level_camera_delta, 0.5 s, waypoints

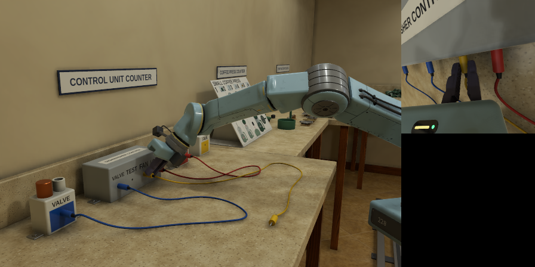R -132 294 882, -66 75 -7, 41 43 81, 12. Camera 336, 0 21 98, 100 0 0

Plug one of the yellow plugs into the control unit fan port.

R491498506501501502488
